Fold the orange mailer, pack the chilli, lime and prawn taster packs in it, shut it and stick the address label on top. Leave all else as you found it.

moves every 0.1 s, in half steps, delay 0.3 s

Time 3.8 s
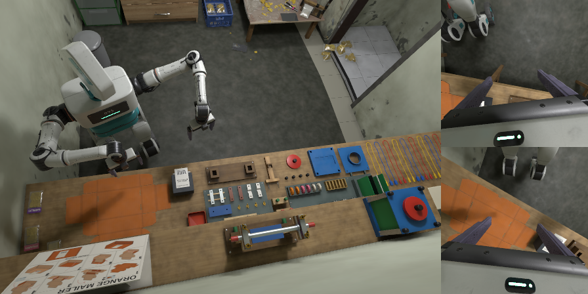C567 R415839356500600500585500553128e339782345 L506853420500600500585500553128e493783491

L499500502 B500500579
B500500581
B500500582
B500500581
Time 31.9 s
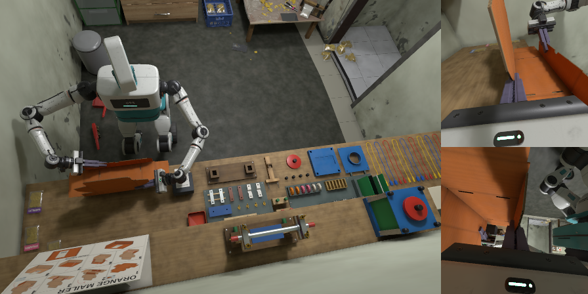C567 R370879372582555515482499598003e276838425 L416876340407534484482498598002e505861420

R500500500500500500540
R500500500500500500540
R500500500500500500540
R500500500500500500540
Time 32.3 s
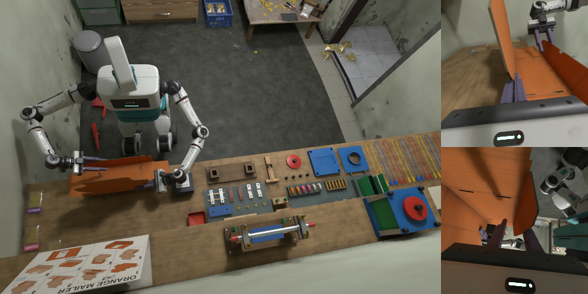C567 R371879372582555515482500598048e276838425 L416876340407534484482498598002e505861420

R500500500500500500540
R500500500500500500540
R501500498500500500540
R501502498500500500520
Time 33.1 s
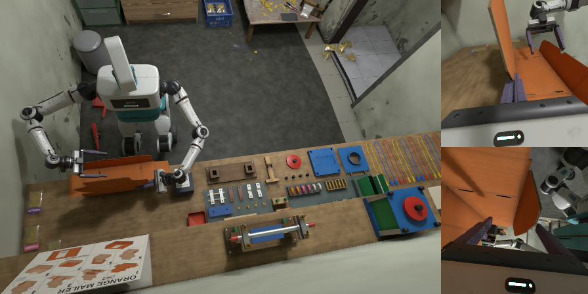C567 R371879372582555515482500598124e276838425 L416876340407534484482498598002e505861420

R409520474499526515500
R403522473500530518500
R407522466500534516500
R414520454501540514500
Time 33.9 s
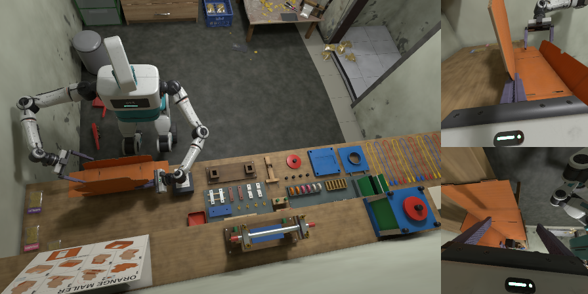C567 R344885362573567489515500599128e269836440 L416876340407534484482498598002e505861420

R581498466495528493500
R594496507493518492500
R554496518
R476498498500502500500
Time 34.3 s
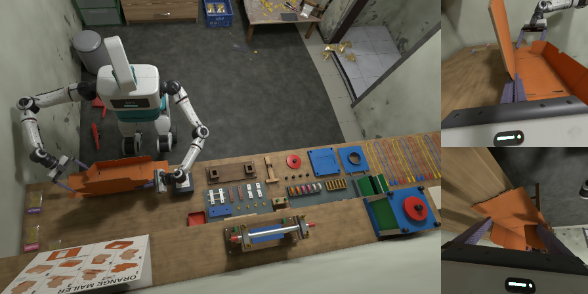C567 R344886346565567466547500588128e270836438 L416876339407534483482498598002e505861421

R432500470504490505500e501494494
R436502450504474505500e520500454
R468500449503458504500e538504421
R496502466502448501500
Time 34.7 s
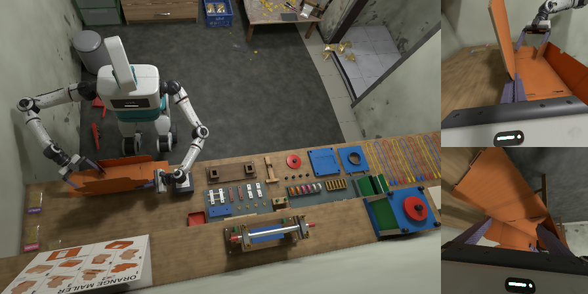C567 R353885346564564458554501584128e270836438 L416876340407534484482498598002e505861420

R516498483499444497500
R522500496498444495500
R521502520498452495500
R515502553499468493500
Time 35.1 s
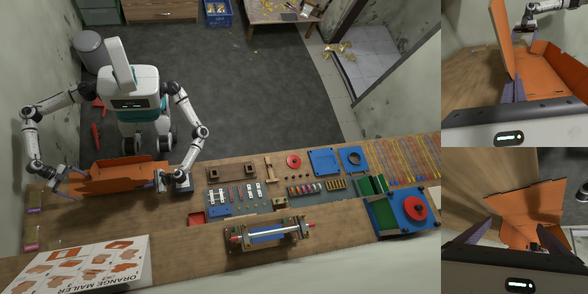C567 R345885337572567480527499596128e278837423 L416876340407534484482498598002e505861420

R521502566499482493460
R544502558502488492460
R567504540502492492460
R580504525502494496500
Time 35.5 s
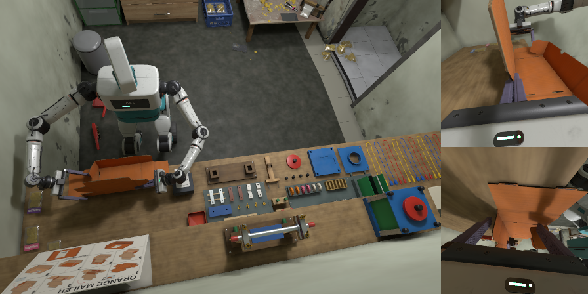C567 R350885342578563507491500600128e287839412 L416876340407534484482498598002e505861420

R587504519501492498460
R592504515500492500475
R569504507500496500540
R533502502
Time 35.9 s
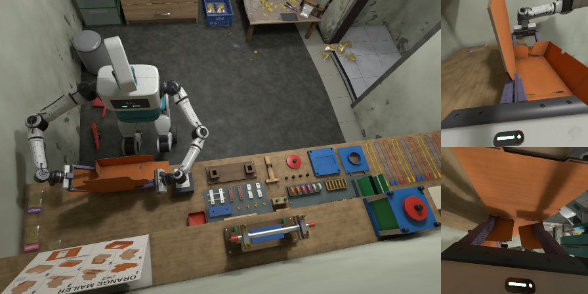C567 R361886351580559511486500599101e284841415 L416876340407534485484498599003e504861420

hold
hold
hold
hold
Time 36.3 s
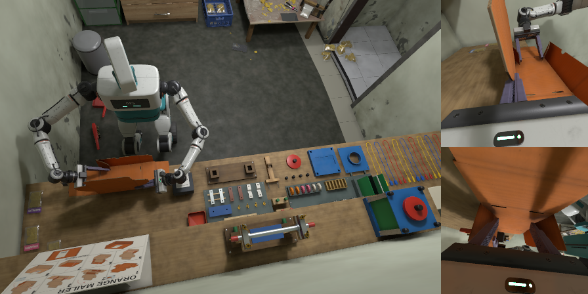C567 R375886354579559514482500598088e288842411 L416876340407534485483498599002e505861420

hold
hold
hold
hold
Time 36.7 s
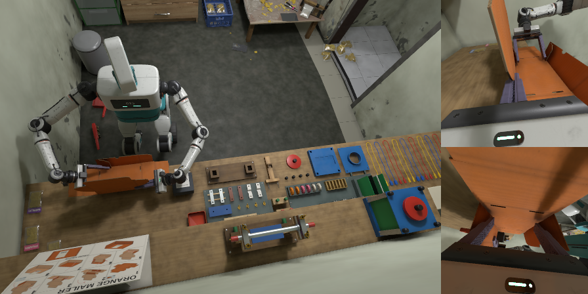C567 R375886354579559515482500598120e288842411 L416876340407534484482498598002e505861420

R477496492
R438488485
R410476481496502503490
R415464484494502503460
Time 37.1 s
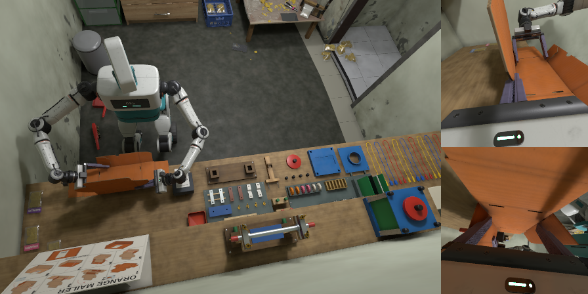C567 R375886354579559515481500598125e288842411 L416876339407534484482497598002e505861420

R439466488480492507460
R467478494458472511460
R488486498445460514500
R494486499445456514500
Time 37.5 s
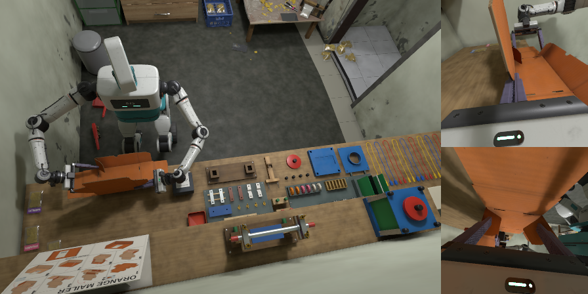C567 R360881351579560513482502598128e285840414 L415876340407533483482498598002e505861420

R494484499445456514460e494482508
R496484500442456514473e489480512
R496482500442454514500
R496484500443454513500
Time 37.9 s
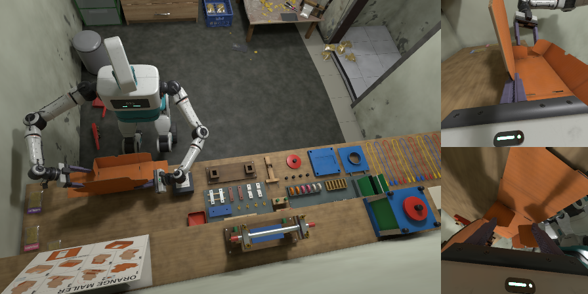C567 R355876350568572508452537579088e283835415 L415876340407533484482498598002e505861420

R496484498443456513500
R498484499443456513500
R498486499445456514500
R498490499445456514500
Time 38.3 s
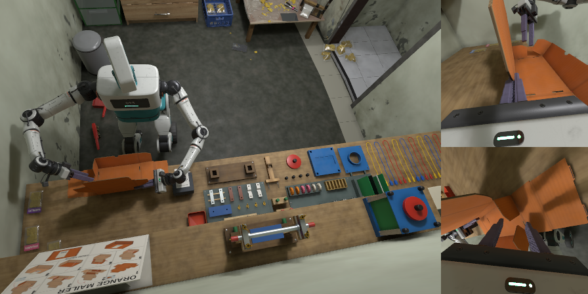C567 R354873350560580495426557536061e280833420 L415876340407534484482498598002e505861420

R503492499444462515500
R505492498444474520500
R508500498446494525500
R515508497449514527500
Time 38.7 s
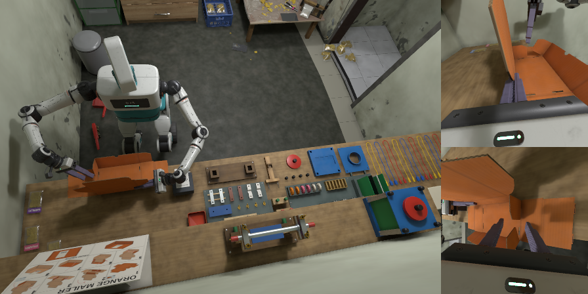C567 R353870350555581479417553484061e276833426 L415876340407534484482498598002e505861420

R520512497452526526500
R520514497453528525500
R520518497455526524500
R520536497464520517500
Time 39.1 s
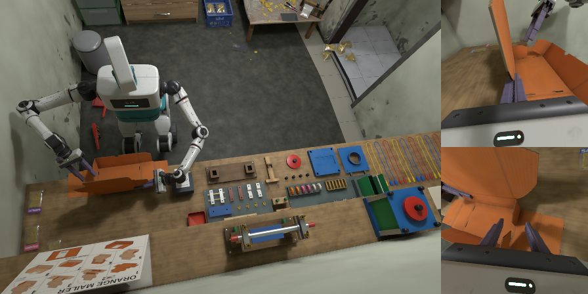C567 R355870349542577452410528467061e273833431 L415876340407534484482498598002e505861420

R516562495476512510500e523534465
R509558496488506505500e516526479
R504526497e509514491
Re500502500
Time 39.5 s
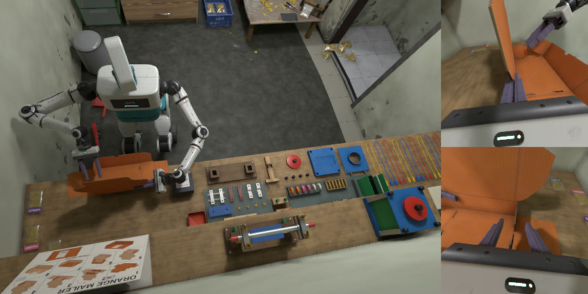C567 R360877349517560422402502480061e278839423 L415876340407534484482498598002e505861420

hold
R498500499500500500490
R497508496
R495522493500498500465
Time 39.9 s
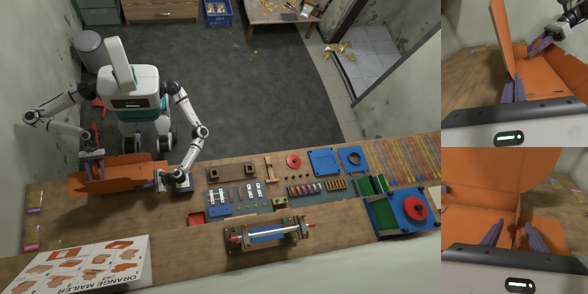C567 R361883349515558420402500482061e278841422 L415876340407534484482498598002e505861420

R497520476
R507504454
R511496449
R508498455500502500474
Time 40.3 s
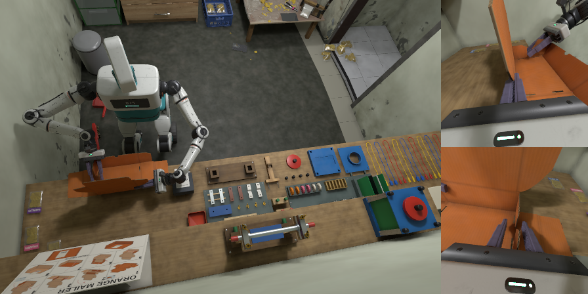C567 R360885348515557420402500481031e278842423 L415876340407534484482498598002e505861420

R504502468497502501500
hold
R499500493
hold
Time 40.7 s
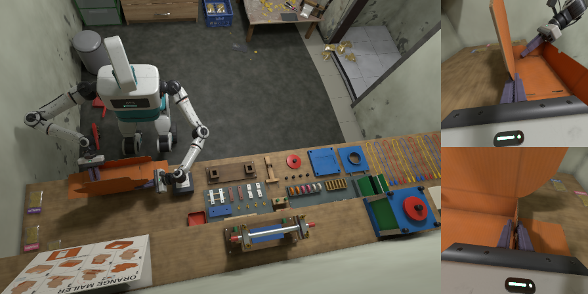C567 R362885339516559421402500481006e281842419 L416876339407534483481498598002e505861421

hold
L498506504501504498540
L498506504501504498540
L498506504500504500540
L499506506498504499540
L502502501498502499540
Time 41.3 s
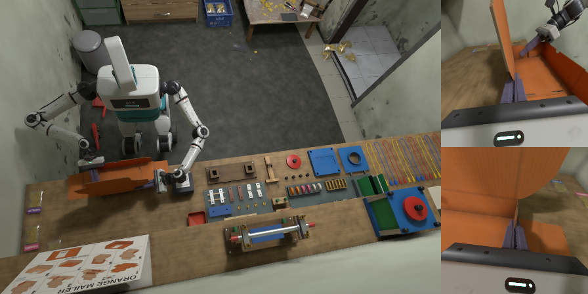C567 R362885338516558421402500480003e281842418 L416876339408534482481498598002e505861421

L503500499501500498540
L500500500500500500540
L500500500500500500540
L503500499500500500540
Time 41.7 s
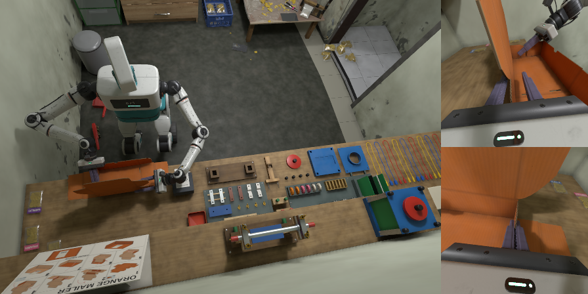C567 R362884337516558420402500481003e282842418 L416877340407534484482499598043e505861421

L500500500500500500535
L500500500
hold
L507500504503500499500
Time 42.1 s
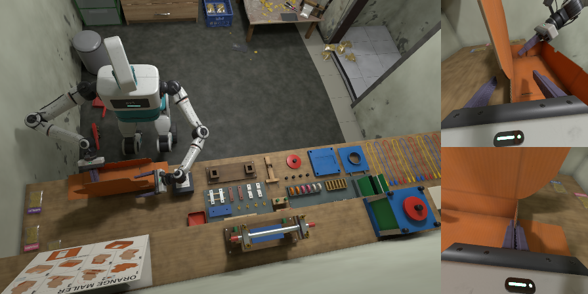C567 R362884337516558420402500481003e282842418 L416877340407534484482498598113e505861421

L532494524515500497500
L555488545529502493500
L550484563534506491500
L530488575532512490500
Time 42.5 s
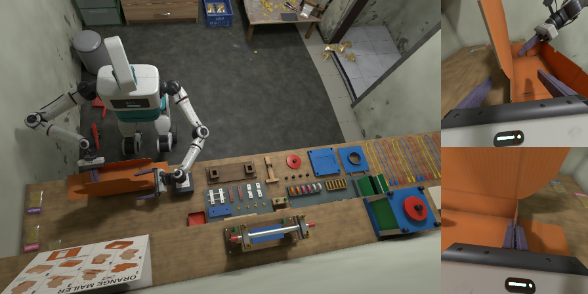C567 R362884337516558420402500481003e282842418 L417877341408535485482496598128e507860422

L509490580525518491500
L491492584521522491500
L482496588513522493500e514486508
Re507498490 L479504582501520494500
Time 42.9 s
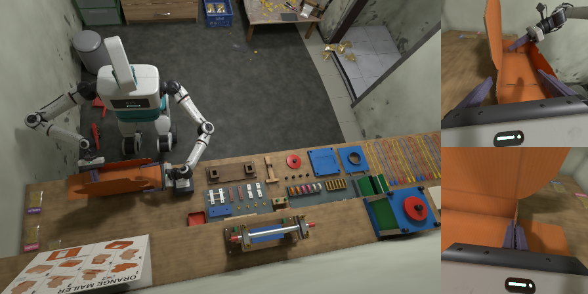C567 R362884337516558420402500481003e282842418 L426874353410542496485476596128e513856425

L491514543483512493500
R501500498 L502524510470506493500
L507528499465504493500
L509528487466498491460
